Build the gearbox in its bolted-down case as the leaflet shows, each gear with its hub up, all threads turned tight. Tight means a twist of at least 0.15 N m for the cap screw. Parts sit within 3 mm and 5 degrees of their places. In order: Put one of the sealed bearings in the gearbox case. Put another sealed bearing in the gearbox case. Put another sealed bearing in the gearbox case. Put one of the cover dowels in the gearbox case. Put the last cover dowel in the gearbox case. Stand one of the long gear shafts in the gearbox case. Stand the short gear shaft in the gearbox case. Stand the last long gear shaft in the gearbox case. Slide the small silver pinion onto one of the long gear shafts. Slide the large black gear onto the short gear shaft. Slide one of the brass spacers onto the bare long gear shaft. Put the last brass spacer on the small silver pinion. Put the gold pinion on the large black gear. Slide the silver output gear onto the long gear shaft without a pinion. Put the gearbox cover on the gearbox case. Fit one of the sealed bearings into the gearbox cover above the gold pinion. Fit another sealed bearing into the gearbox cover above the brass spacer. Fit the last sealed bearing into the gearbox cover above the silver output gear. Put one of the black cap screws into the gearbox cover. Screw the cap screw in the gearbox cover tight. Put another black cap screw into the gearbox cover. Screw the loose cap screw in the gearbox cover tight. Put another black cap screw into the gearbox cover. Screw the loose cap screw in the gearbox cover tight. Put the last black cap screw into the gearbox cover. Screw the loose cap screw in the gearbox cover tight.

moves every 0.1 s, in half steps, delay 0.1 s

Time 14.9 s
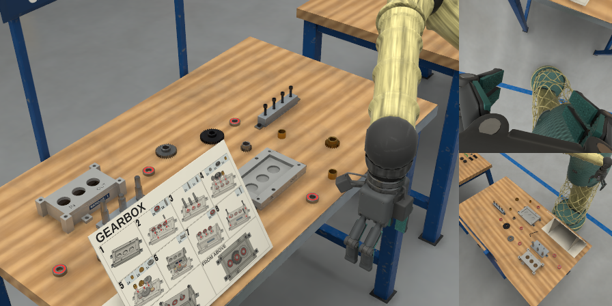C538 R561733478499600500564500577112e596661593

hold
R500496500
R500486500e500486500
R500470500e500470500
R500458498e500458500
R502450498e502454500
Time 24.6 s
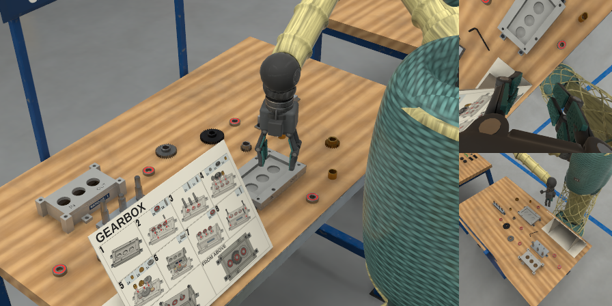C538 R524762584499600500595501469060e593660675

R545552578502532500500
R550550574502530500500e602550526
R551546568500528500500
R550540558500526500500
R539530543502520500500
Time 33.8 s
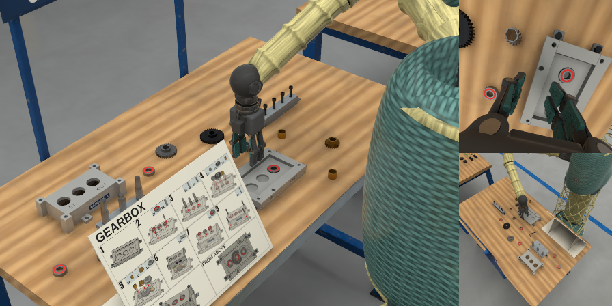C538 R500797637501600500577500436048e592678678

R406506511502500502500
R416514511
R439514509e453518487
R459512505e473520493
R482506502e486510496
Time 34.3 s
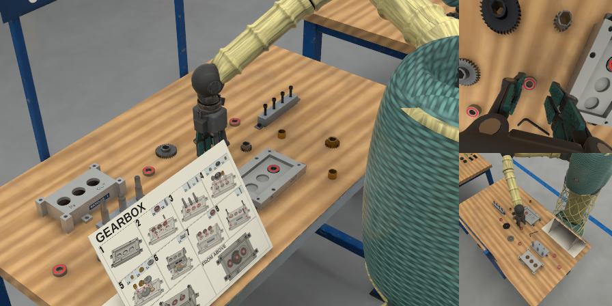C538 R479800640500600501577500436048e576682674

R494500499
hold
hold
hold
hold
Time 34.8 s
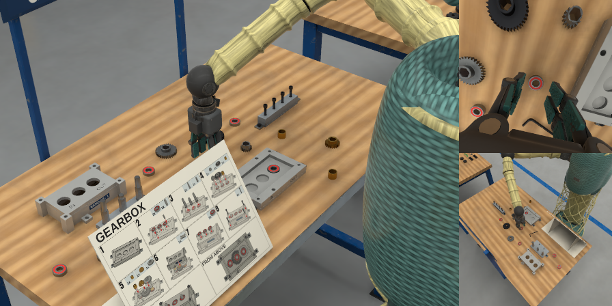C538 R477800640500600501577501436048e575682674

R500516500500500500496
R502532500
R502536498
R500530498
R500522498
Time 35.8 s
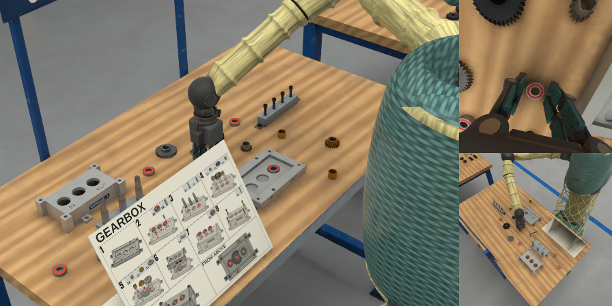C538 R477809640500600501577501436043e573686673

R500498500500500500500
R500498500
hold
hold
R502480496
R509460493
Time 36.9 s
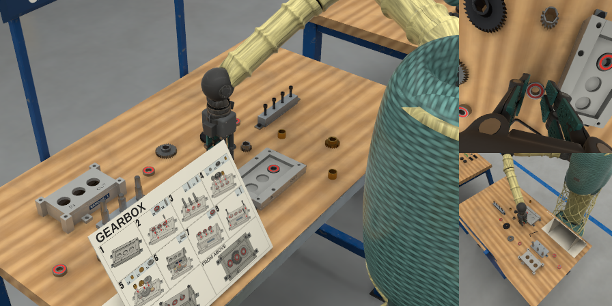C538 R489799636499600501577502436032e583679676

R587500462e559502515
R581508465e545504509
R568514470e537506508
R551516478
R534512484
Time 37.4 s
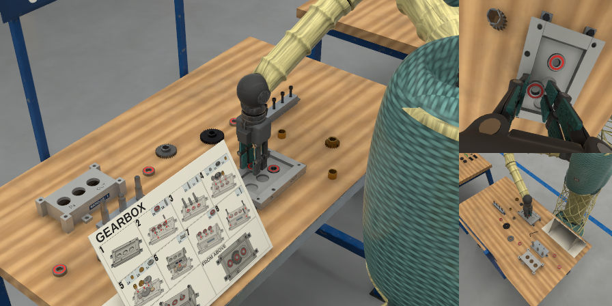C538 R511800626499600501577501436032e598679680

R517506492
R506502497
R500500498
hold
hold
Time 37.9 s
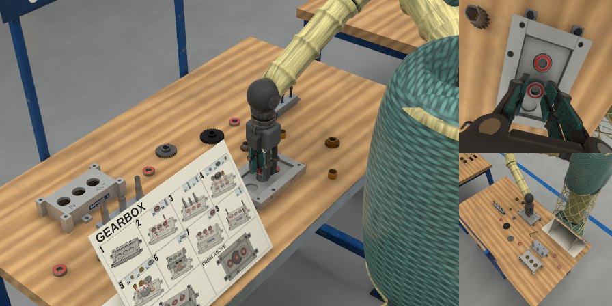C538 R515802624500600501577501436032e600680680

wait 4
R500502500
R500506498
R500508498
R500508498
R500508500
R500510500
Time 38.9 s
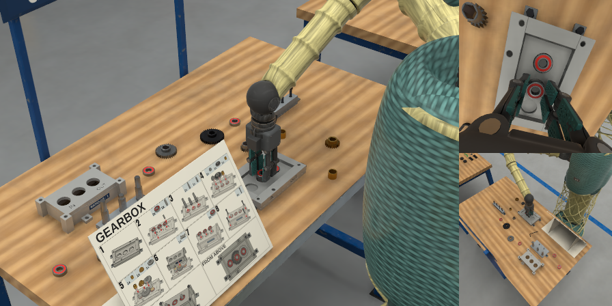C538 R515803624500600501577501436032e600681680

R500510500
R498508498
R498506498
hold
R500500500
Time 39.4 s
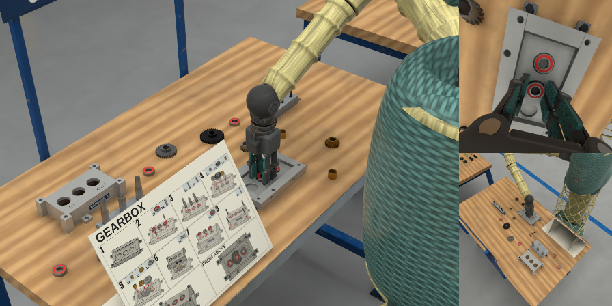C538 R515806624500600501577501436032e598682680

hold
hold
hold
R500500498500500500510
R500500498500500500508
hold
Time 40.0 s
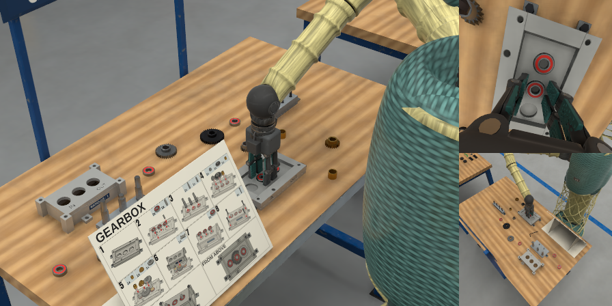C538 R515806624500600501577501436042e598682680

hold
hold
hold
R497478506
R496462520500500500508
R488466553
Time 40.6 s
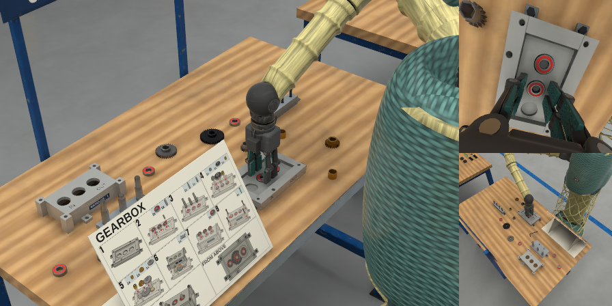C538 R515802626499600501577501436042e601680680

R480480584e534496504
R476486602e532502504
R476490608e526500503
R476488608e518500502
R476488606e514502502
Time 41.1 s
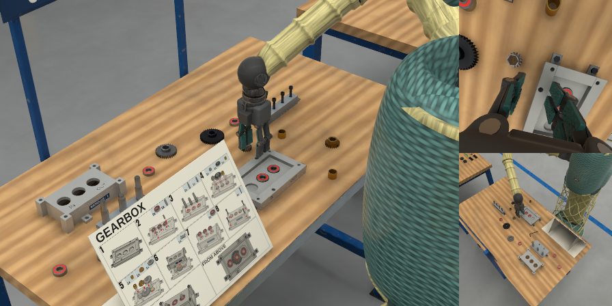C538 R509798653500600500577500436048e608679681

R476492606e504502500
R474496608e496506500
R473500610e492514501
R476506608
R477510598
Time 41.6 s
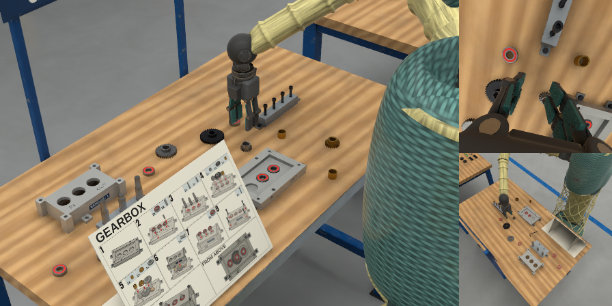C538 R502797682500600500577500436048e608682682

R478512586
R482510568
R491508545
R496504522
hold
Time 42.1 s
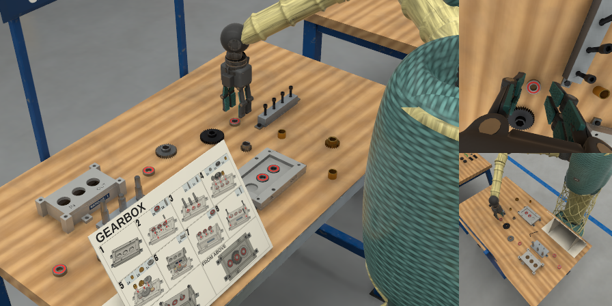C538 R499800698500600500577500436048e603685681

hold
R500500498
hold
hold
hold
R500514498500500500496
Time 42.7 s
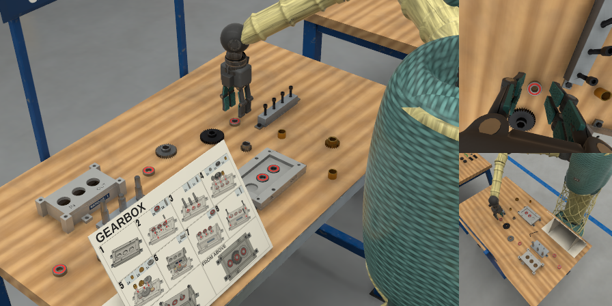C538 R498800699500600500577500436048e603685681

R502530496
R502536496
R500532498
R500522500
R500512498
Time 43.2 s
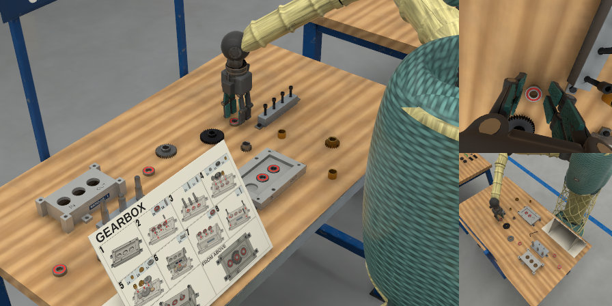C538 R499808699500600500577500436044e601689681

hold
hold
R500498500502500500479
hold
hold
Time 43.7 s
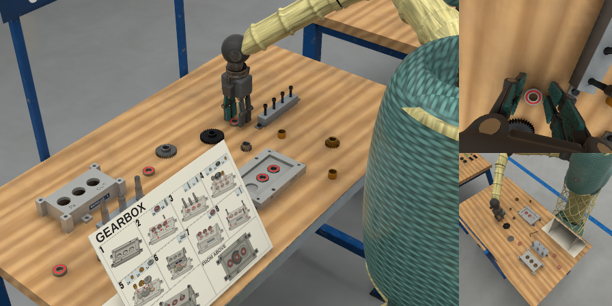C538 R499809699500600501577501436041e600689681

hold
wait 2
R500484486
R503468470
R507464442
R510470417
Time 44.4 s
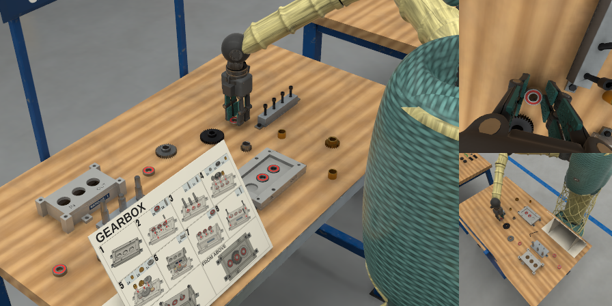C538 R499805695500600501577501436033e603685681

R513474403
R514472399
R512472397
R512472395
R512476395e498486498
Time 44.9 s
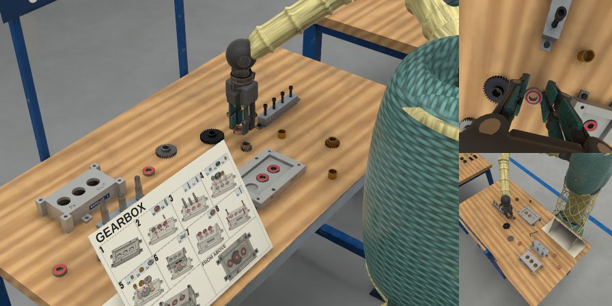C538 R503797668499600502577502436033e606679681

R514482395e492490497
R514490395e482494496
R512498395e474494495
R512510395e464500494
R512516397e459506493
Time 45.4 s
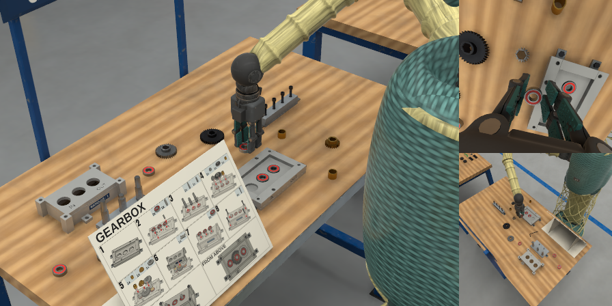C538 R506795643499600502577502436033e603677680

R511522405
R511526419
R509524439
R505516458498500500500
R503508478
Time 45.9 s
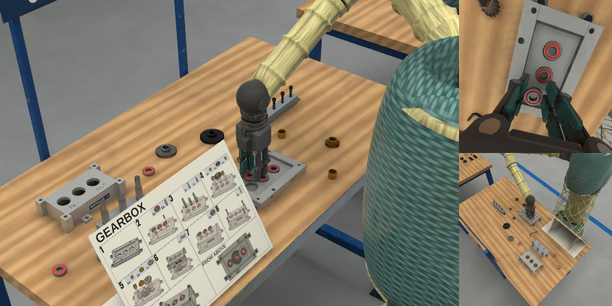C538 R509801620500600502577501436033e591678678

hold
hold
hold
hold
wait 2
R500500498
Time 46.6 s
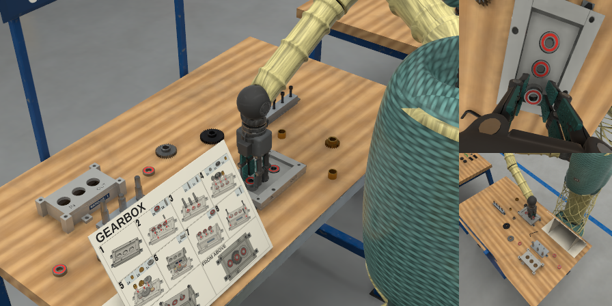C538 R509802617500600501577501436033e590679678

R500506498
R500508500
R500510500
R500508500
R500508500
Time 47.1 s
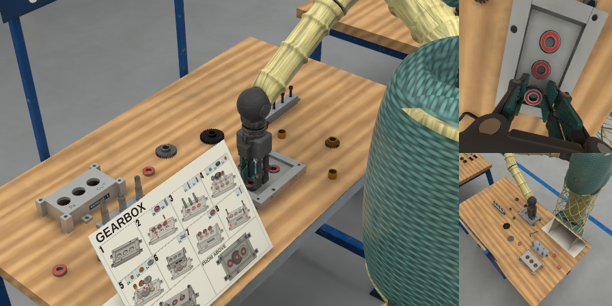C538 R509804617500600501577501436033e589680678

R500508500
R500510498
R500508498
hold
hold
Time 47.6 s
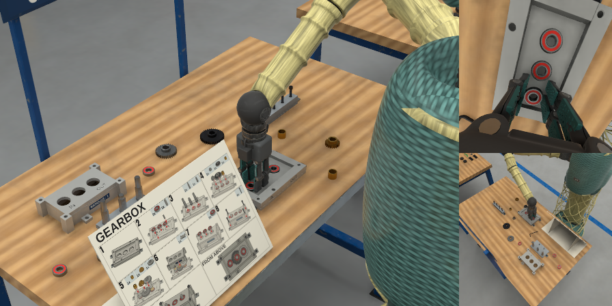C538 R509806617500600501577501436033e588681678

hold
R500500500500500500510
R500500500500500500508
hold
hold
hold
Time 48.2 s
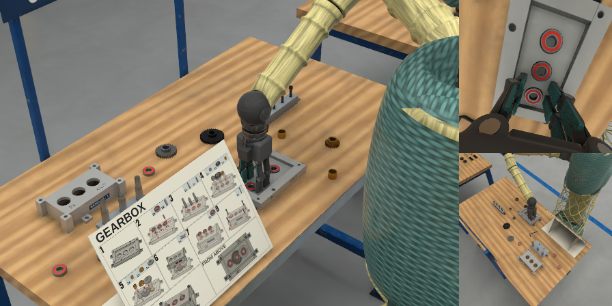C538 R509806617500600501577501436041e588681678

hold
R494480495
R483462492
R452466482500506500500
R421480473500512500500e430498478
R403490465500514498500e415506472
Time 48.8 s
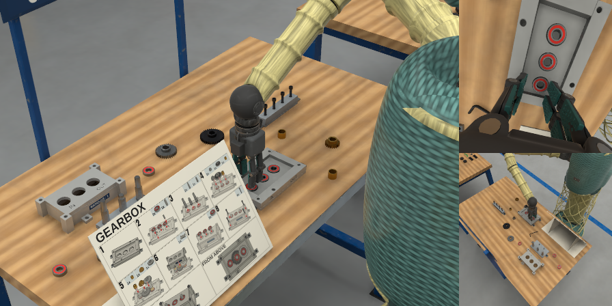C538 R500800614500600501574501433041e581678675

R397490464500514500500
R399490464500514500500
R399488464500516502500
R397488464500516502500
R397488464502514502500
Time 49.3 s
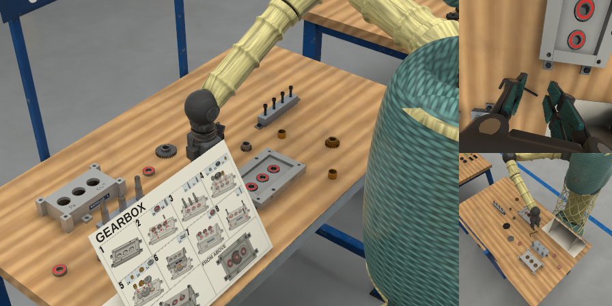C538 R472797604500600500564500423041e557679664

R397488464502514502500
R401490465500514502500
R407490467500514502500
R419490473500512500500
R436492479500510502500
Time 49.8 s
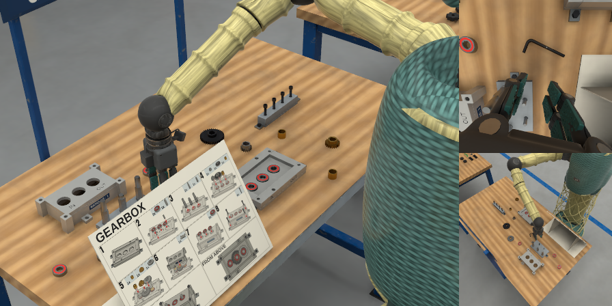C538 R449794596500600501554500416041e541681653

R457496485502506502500
R481498494
R494498497
hold
hold
hold
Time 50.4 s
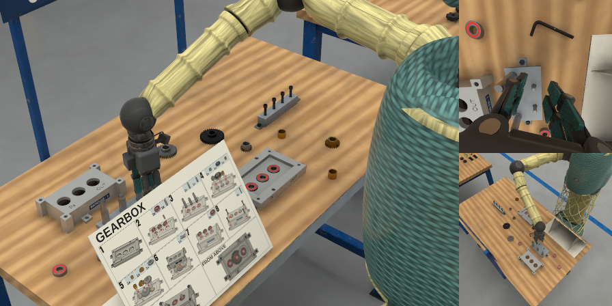C538 R441794593500600501551501414041e533683647

hold
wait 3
R500516500500502500482
R500534500e498530502
R500542500e496530500
R500536500
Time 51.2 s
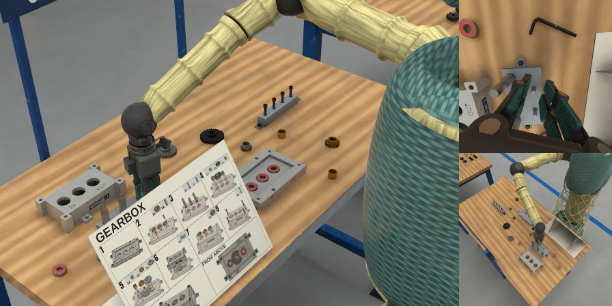C538 R441798593500600501550501414023e533685647

R500524498
R500514498
R500506500
R500502500
R500502498500500500477
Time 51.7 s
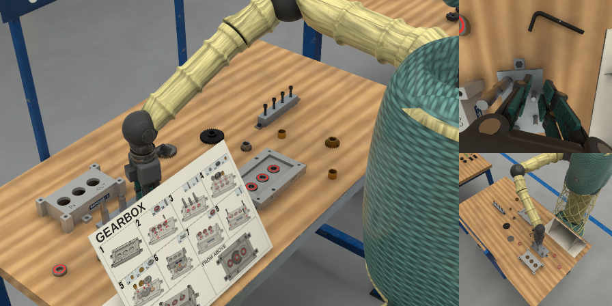C538 R441803593500600501550501414023e532689646

R500500498
hold
hold
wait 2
R500482500
R504466502
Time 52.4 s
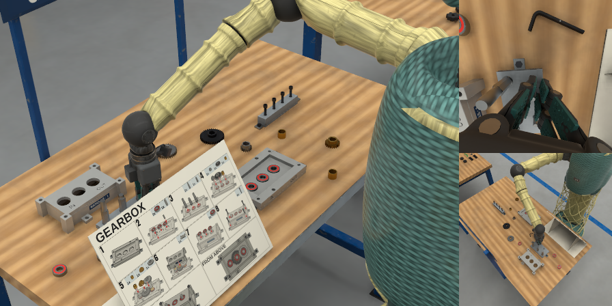C538 R441803593500600501550501414009e532689646

R521464512
R543470527
R565474546
R580476557
R586476560
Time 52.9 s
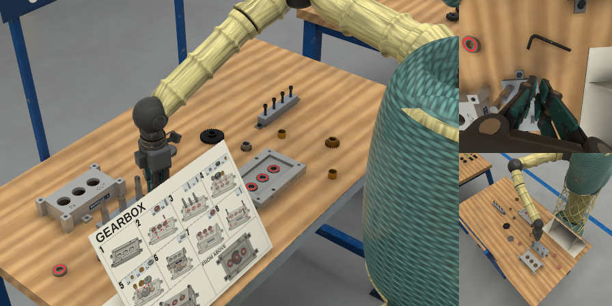C538 R451795601499600501550501414009e545680657

R588478560
R590478561
R589478563e599486552
R589482563
R591490563
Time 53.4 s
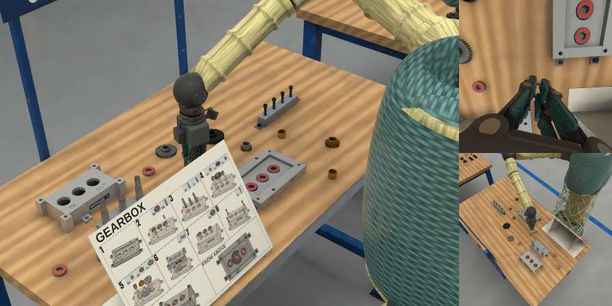C538 R473789615499600501550501414009e565676668

R589498563
R589504563
R589510563
R588518560e602516526
R580524556
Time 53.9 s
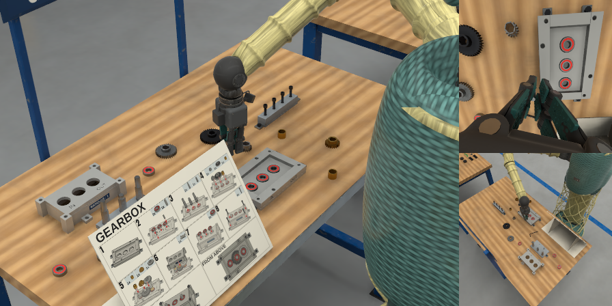C538 R500790634499600501550501414009e599676680

R571526550
R552522536
R536516522
R517508510
R504500502500500500500
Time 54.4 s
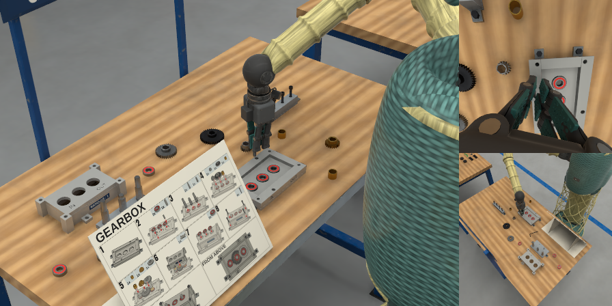C538 R515796645500600501550501414009e613679682

R500498500
hold
hold
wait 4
R500502500
R498506500
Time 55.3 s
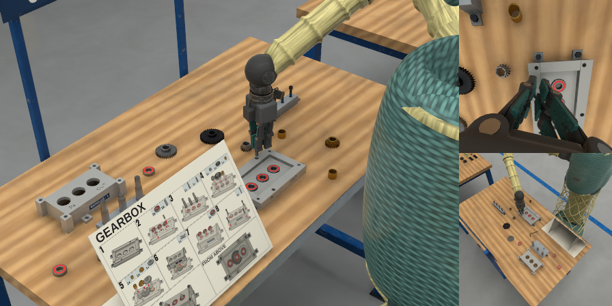C538 R515796645500600501550501414009e613679682

R498510498
R500510498
R500510500
R500510500
R500512498
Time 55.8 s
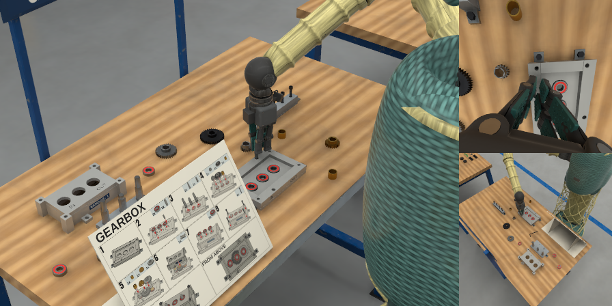C538 R515798645500600501550501414009e612680682

R500512498
R500512498
R500510498
R500508500
R500510500
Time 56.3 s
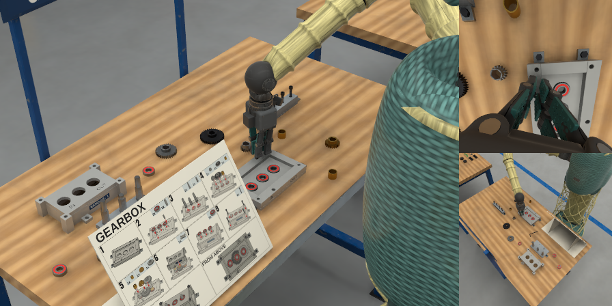C538 R515801645500600501550501414009e611681682

R498508500
R498506500
hold
hold
R500500500
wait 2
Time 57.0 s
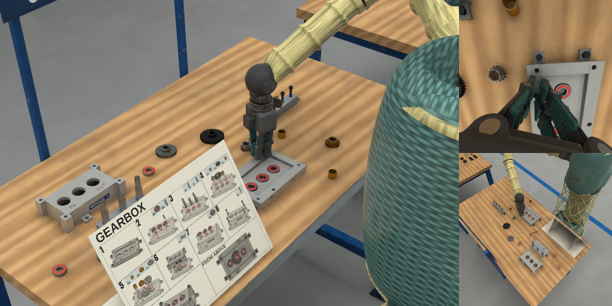C538 R515803645500600501550501414009e610682682

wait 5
R500500500500500500511
hold
hold
hold
hold
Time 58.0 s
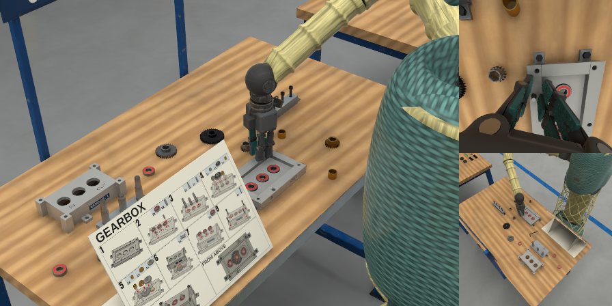C538 R515803646500600500550501414020e610682682

hold
R498476496
R491458491500500500520
R463462472
R435480450
R417488438
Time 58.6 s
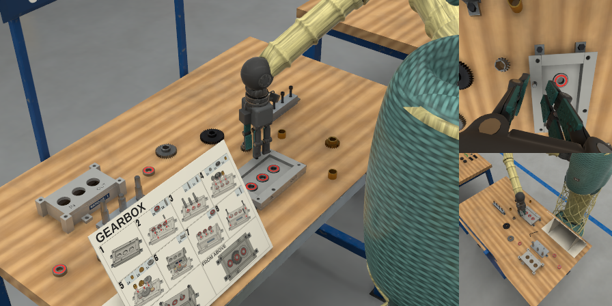C538 R510796641499600500550501414039e608679681

R413492434e396496478
R413492434e396500474
R415490434e401498470
R413490434e399498464
R411492431e406500463
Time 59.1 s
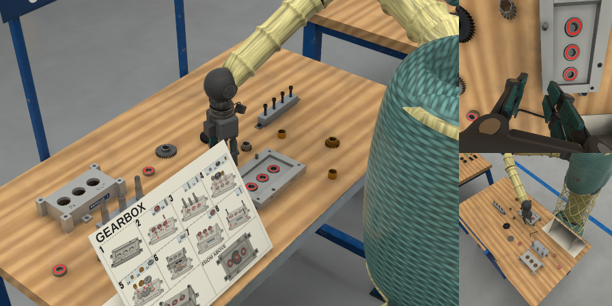C538 R484794622500600501550500414040e575677673

R411490433e408504459
R415490434e410504456
R415492434e415506454
R415492434e415510450
R413492436
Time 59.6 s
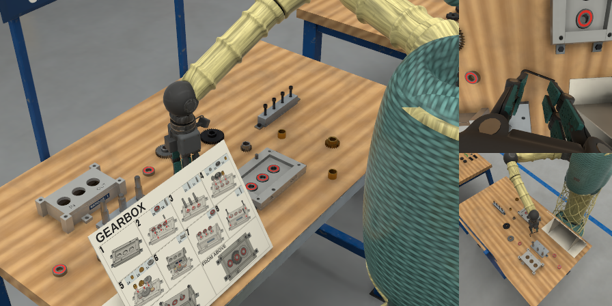C538 R460791604500600500550500414040e551678660

R413492434
R413492434
R415492436
R420496441
R432502446
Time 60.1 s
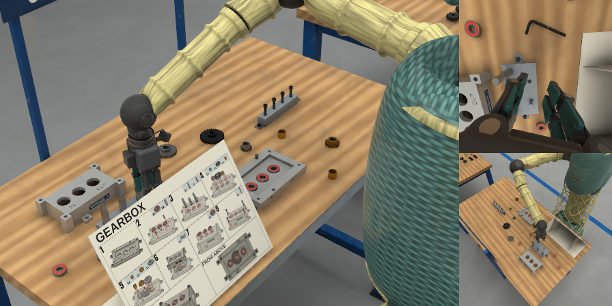C538 R437790586500600500550500414040e530681644

R456516465
R478526483
R494520497
hold
hold
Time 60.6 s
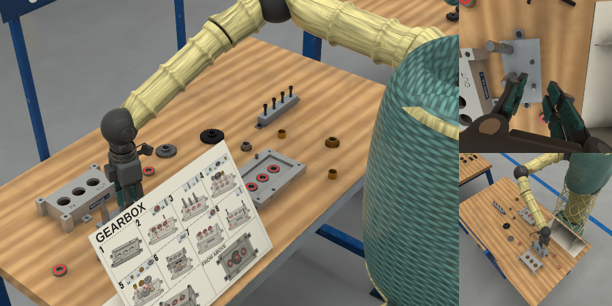C538 R431794582500600500550500414040e524685638

hold
hold
R500500500
hold
hold
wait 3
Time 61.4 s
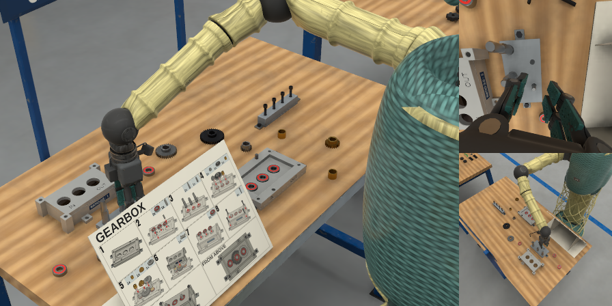C538 R431794581500600500550501414040e524685638

R500518498500500500483
R500534498
R500542498
R500536500
R502526500
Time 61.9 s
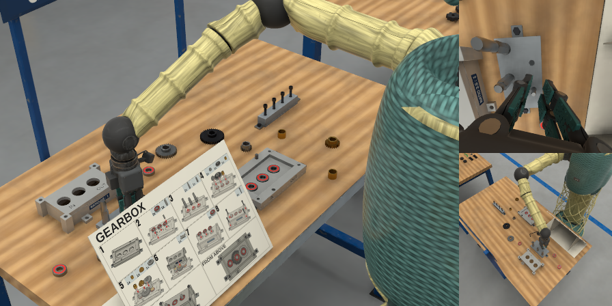C538 R431802581500600500550500414023e523690637

R500514500
R500506498
hold
hold
R500500500500500500477
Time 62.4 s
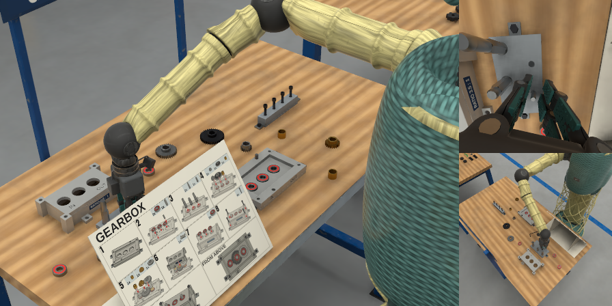C538 R431803581500600500550501414023e523691637

hold
hold
hold
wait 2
R500482498
R504466500
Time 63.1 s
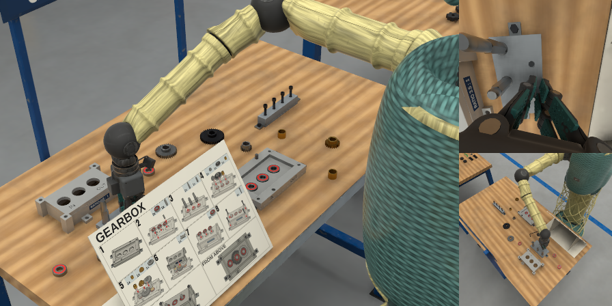C538 R431803581500600500550500414009e523691637

R521466512
R543476527
R568486542
R585490552
R592492555500500498500
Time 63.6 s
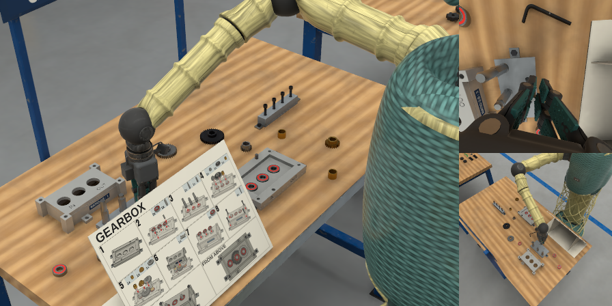C538 R444796590499600500550501414009e534683648

R597494553e579482563
R597492551
R599494548
R602492542
R605492536
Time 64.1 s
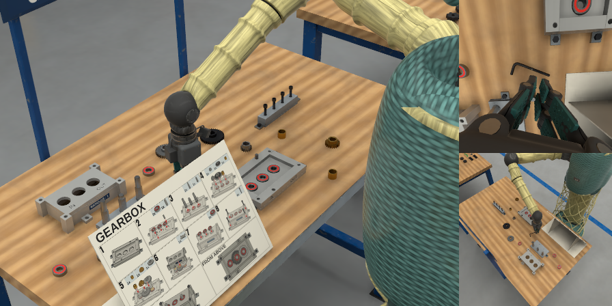C538 R471795603499600501550501414009e556677664

R605492530
R606492524
R609494519e588494536
R609494513e591498535
R610494509
